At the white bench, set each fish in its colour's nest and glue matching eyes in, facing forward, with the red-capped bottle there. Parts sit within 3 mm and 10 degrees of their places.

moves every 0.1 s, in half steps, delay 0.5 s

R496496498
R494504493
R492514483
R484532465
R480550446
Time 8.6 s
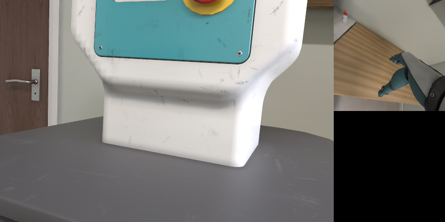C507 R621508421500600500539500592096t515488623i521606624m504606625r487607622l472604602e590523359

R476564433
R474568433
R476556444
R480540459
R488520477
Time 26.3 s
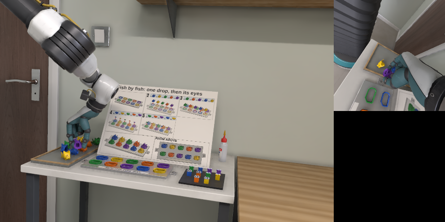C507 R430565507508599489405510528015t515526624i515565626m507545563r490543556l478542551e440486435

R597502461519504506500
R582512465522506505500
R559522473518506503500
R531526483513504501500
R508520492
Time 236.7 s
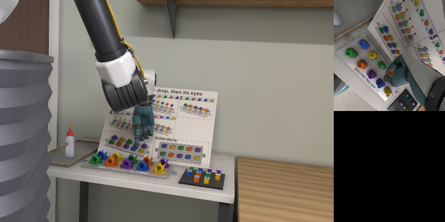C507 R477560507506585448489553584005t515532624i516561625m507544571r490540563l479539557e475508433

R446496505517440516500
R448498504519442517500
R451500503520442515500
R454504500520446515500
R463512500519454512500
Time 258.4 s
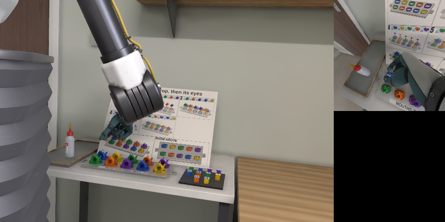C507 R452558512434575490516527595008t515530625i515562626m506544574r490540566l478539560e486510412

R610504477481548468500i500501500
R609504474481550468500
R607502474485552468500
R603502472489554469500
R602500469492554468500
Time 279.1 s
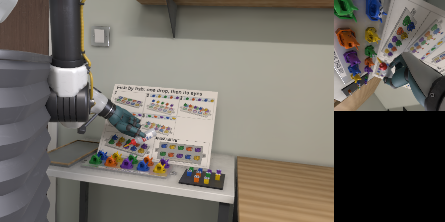C507 R483554509591535478504544589014t515527625i516566626m506545562r490543556l478542551e446517422

R488510486491502490500
R491508490
hold
R499498497500500500500
hold
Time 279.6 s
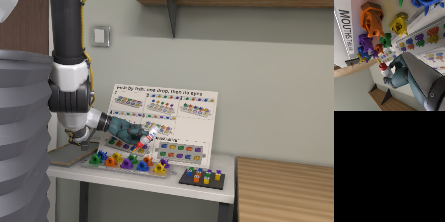C507 R486553504593487466534562571014t514526625i516566626m506545562r490543556l478542551e443513433

hold
R494504498
R492510494
R490510493
R492506494
R493504495
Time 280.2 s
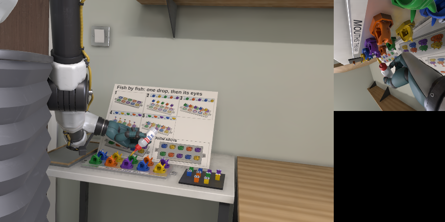C507 R485555502593483466536563569014t514526625i516566626m506545562r490543556l478542551e441512434

R495502496
hold
hold
hold
R502492501
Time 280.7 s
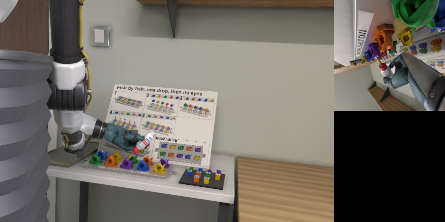C507 R484557502593483466536563569014t514526625i516566626m506545562r490543556l478542551e440512435

R507486505504500502500
R507480509509502510500
R503478514516502520500
R492480518526504531500
R482486521535504541500
R472492521539502547500
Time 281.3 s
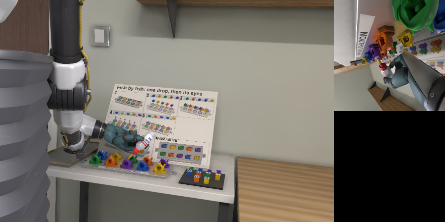C507 R484557502593484466536563569014t514526625i516566626m506545562r490543556l478542551e440512435

R467494521538500549500t502510498i501491498
R463496517535498550500
R460496518535498552500
R458496517535496552500
R456496516533494551500
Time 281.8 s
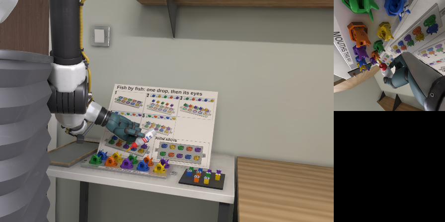C507 R483555506593509463526556579014t514526625i516566626m506545562r490543556l478542551e442514431

R453496513532492553500
R449496513531492555500
R448496510529492556500
R446494510526492557500
R444494509521490557500
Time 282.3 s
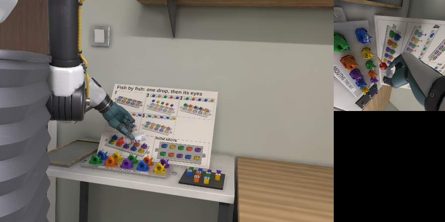C507 R472556512575563478501532595014t516527625i516566626m506545562r490543556l478542551e443516423

R440494507519492558500
R438494504515492561500
R436496501511494561500
R437496499507496561500
R438498498502498562500
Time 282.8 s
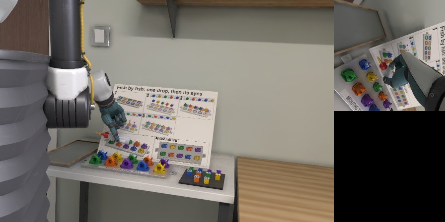C507 R458557516537593502485504599014t516527625i516566626m506545562r490543556l478542551e448519414

R441500497495500563500
R444504494491502563500
R447506493487506562500
R452508490484508558500
R458512491480508557500t500510497i501490497
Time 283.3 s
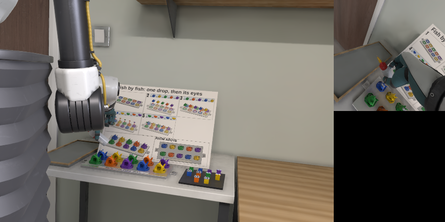C507 R440557517484598513484484597014t516527625i516566626m506545562r490543556l478542551e457519408

R465516491479510554500
R474522495482510542500
R481528494487506529500
R489526495494504515500
R496520498498502506500
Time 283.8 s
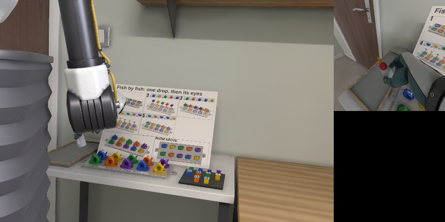C507 R424557515437577507496488599014t516527625i516566626m506545562r490543556l478542551e463518408

R498510499
R498504499
hold
hold
hold
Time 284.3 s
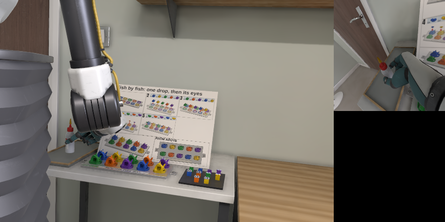C507 R419563514418557503504499600014t515526624i515566625m506545562r490543556l478542551e464518410

R498498499
R498500499
R498504499
R498506499
R498506499
Rt501508499i501493499
R500500500t500503500i500498500
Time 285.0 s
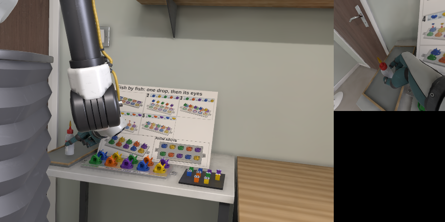C507 R419565514418557503504500600014t515526624i515566625m506545562r490543556l478542551e464518411

Rt500499500i500501500
Rt500497500i500503500
Rt500495500i500505500
Rt500490500i500510500m500499505r500499504l500498504
Rt500493500i500508500m500498507r500499503l500499503
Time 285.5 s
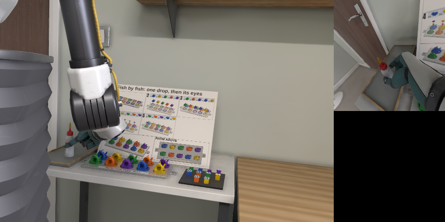C507 R419566514418557503504500600015t515526624i515566626m506545562r490543556l478542551e463518411

Ri500505500m500499508r500498507l501498506
Rm500500506r500499504l500500503
Rm500500505l500500503
Rr500500502l500500502
Rr500500502
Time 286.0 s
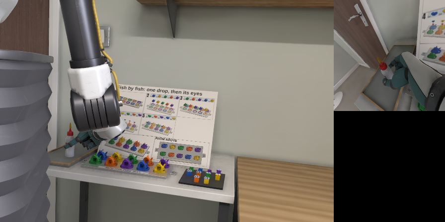C507 R419566514418557503504500600025t515519625i515574626m506544565r490542557l478541553e464517411

Rr500500502
Rr500500502l501500501
Rr500500502
hold
R501492498l500499501
R505484498
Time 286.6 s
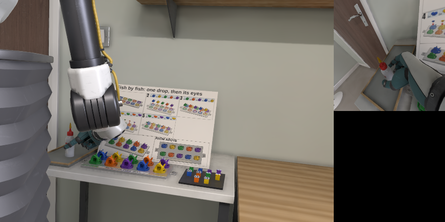C507 R419566514418557503504500600029t515517624i515577626m506543574r490541564l478540558e464517411

R516472498
R529458499
R546454498493500495500t500512500i500487500
R562460496486500487500
R580474495479502482500t500502499i500496499
R594490494472506475500t501507499i501493498m500500499r500500499l501500499
R603502494467510471500t500503500i500498500m500500501r500499500l501500500
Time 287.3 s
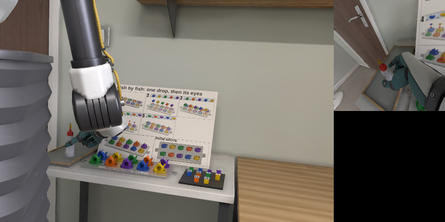C507 R421564514418557503504500600029t515517624i515577626m506543574r490541566l478539560e466517410

R603506492468514469500t500503500i500494500m500501500
R606508491468520469500t500505499i500493499m500500498r500500498l500501498
R606510486469524470500t500499500i499500500m499500500r500501500l500501500
R607508484471528470500t500500501m500500501r500500501l500500501
R605508484473530471500t500499501l500500501
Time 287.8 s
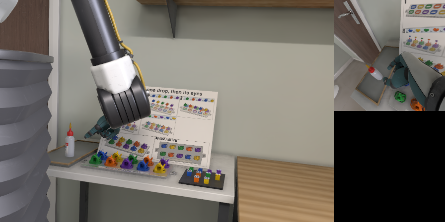C507 R439557513425566496506513599016t515525624i515567625m506543574r490540566l478539560e480513410

R607506484473534471500i500502500
R605506484475536472500
R606506482478540471500
R606504480480544470500
R605502477482546471500
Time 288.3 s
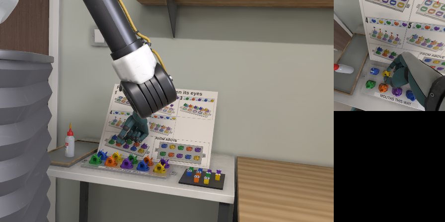C507 R467560510443581487530535589009t515529624i515562625m506543574r490540565l479540559e492506412

R604500475487546470500
R603500472489548469500
R604500470491550470500
R601498471494552469500
R598496468496552468500
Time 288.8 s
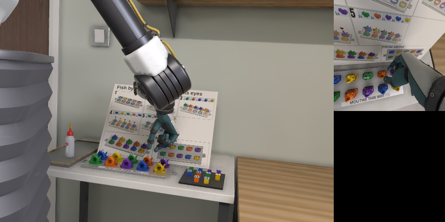C507 R495562505460590486566540564010t515529625i515564625m506544574r490540566l479539559e498501414

R592498467501552468500
R586500467503552468500
R573506470505546472500
R555514478506538476500
R535522484505526483500
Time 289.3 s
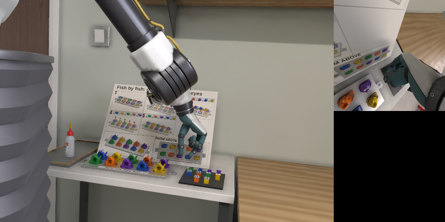C507 R523563499479597491594523525010t515529625i515564625m506544574r490540566l479539559e501499416

R514520493
R502514496502504496500
R498504499
hold
hold
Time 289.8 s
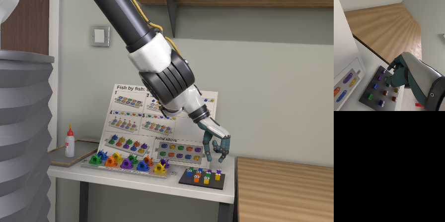C507 R545565491501600498599499484010t515529625i515564625m506544574r490540566l479539559e499500419

hold
R498502499
R498510499
R498514499
R498512499
R498508499
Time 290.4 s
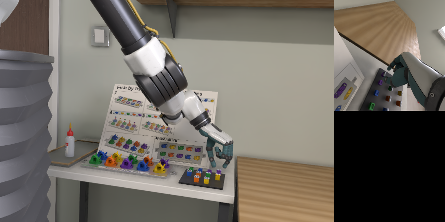C507 R547569491505600499597495478010t515529625i515564625m506544574r490540566l479539559e496501421

R497504501
R498500499
hold
Rt500505500i500496500
hold
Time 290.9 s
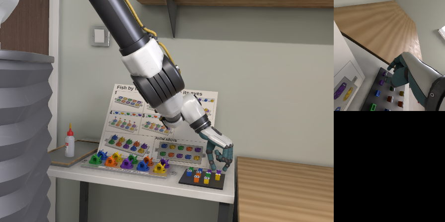C507 R548572490505600499597495478010t515529625i515564625m506544574r490540566l479539559e495502422

Rt500505500i500496500
Rt500500499i501495500
Rt500504499i500497499m500500499r500501499
Rm500500498r500501498l500500499
Ri500499499m500500497r500500497l500500498
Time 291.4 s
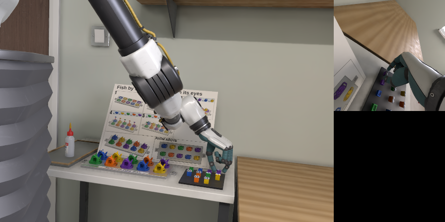C507 R548573491505600499597495478007t515532625i515562625m506544574r490540566l479539559e494502423

Rr500500497
Rm500500498
hold
hold
R498494499
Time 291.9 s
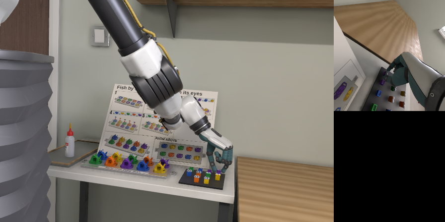C507 R548573491505600499597495478005t515532625i516560625m507544573r490541565l478540559e494502423

R498490499
R498484499
R498478499
R498476499i500498499l501500499
R498476499i500499500m500500499
R496484498t500503501i500498501m500500503r500500503l500500503
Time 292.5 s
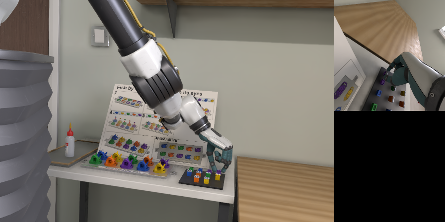C507 R547572491505600499597495478005t515533625i515561625m507544571r490540563l478540557e494502423

Rt500503500
R498496499t500504500i500497500
Rt500505500i501494500
hold
Ri501495500
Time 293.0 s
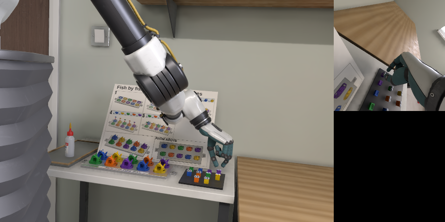C507 R548568491505600499597495478000t515536624i516558625m507544571r490540563l479540557e496501421

Rt500504499i501496499l501500499
Rt500505498i500496498m500499499r500500499
R498498499t500502499i500499499
R498500499t500494500i499505500
R498502499t500489500i499510500m500500501r500500501
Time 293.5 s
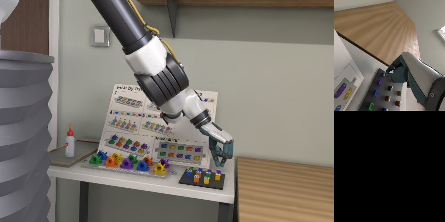C507 R548568491505600499597495478000t515541625i516554626m507544574r490540566l478539560e497501420

Rt500488500i499510500l500500501
R498500499
R498498499
hold
hold
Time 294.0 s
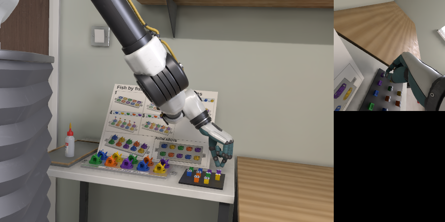C507 R548568491505600499597495478000t515540625i516555626m507543573r490540565l479539559e497501421

hold
R498504499
R498510499
R496514500
R496512500
R496508498
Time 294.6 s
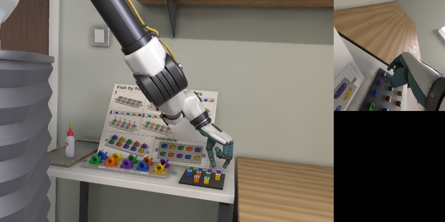C507 R548569491505600499597495478010t515529625i515564626m507543574r490540566l479539560e496501421

R498504499
hold
hold
hold
Rt500505500i501494500
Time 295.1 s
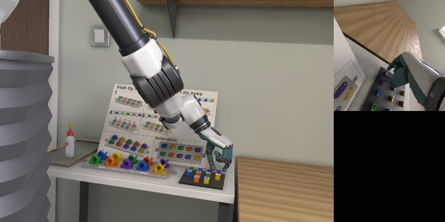C507 R547572491505600499597495478010t515529624i515564626m507543574r490540566l479539560e494502422

hold
Rt500505500i501494500
Rt500502499i500497499l500500499
Rt500503499i500496498m500500498r500500498l500500498
hold
Ri500497499m500500497r500500497l500500498
hold
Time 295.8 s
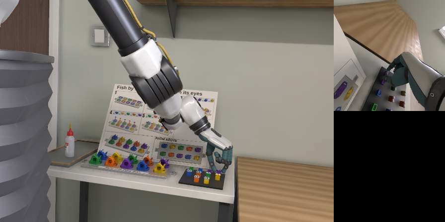C507 R547573491504600499597495478006t515532624i516562626m507543574r490540566l479539560e494502423

hold
R498494499
R498490499
R498484499
R498478499
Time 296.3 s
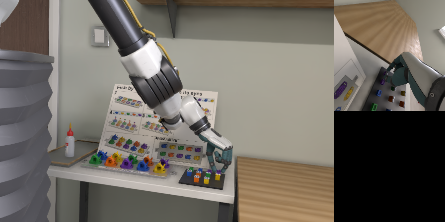C507 R547573491505600499597495478005t515532625i516560625m507544572r490540564l479540558e494502423

R498476499
R498476499
R498484499
R498490499
hold
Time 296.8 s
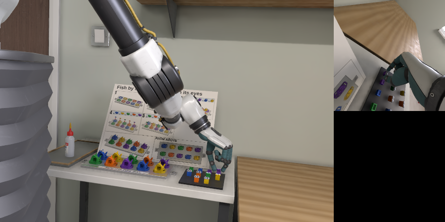C507 R547572491505600499597495478005t515532625i515560626m507544571r490540563l478539557e494502422

hold
hold
R491494501495492502500
R483492504491484507500
R469490506483472515500
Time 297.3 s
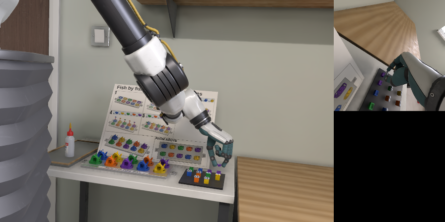C507 R547568491505600499597495478005t515532625i515560626m507544571r490540563l478539557e497501421

R459488509478462521500
R450488509475452524500
R446488510475448524500
R444490509476446525500
R444490509478444526500
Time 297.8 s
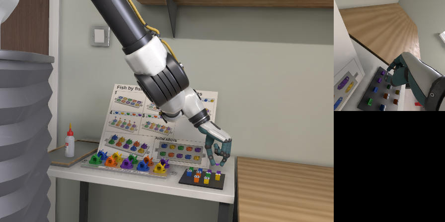C507 R545567491502600495599498485005t515532625i515560626m507544571r490540563l478539557e497501420

R445492507481444524500
R446492505483444525500
R444494504485442524500
R444492504488442523500
R444494504489442521500
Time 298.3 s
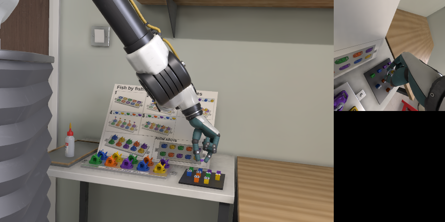C507 R532565493489595471595519526005t515532625i515560626m507544571r490540563l478539557e498500420

R444492504491440522500
R442492504492440523500
R444492500495440522500
R444494500497440523500
R444492500498438521500
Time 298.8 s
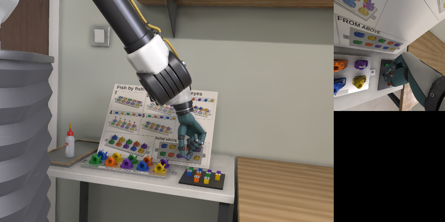C507 R520564493489588454568541561005t515532625i515560626m507544571r490540563l478539557e498500420

R445492501500440520500
R444492500502440520500
R446492499505440519500
R446492499505440519500
R447492497507440518500
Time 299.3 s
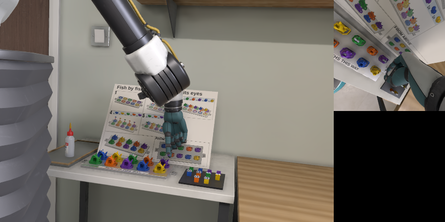C507 R505562494501584445515554583005t515532625i515560626m507544571r490540563l478539557e497500420

R447492497509440519500
R450494496511440520500
R450494496514440519500
R452496495515440517500
R454496496516442518500
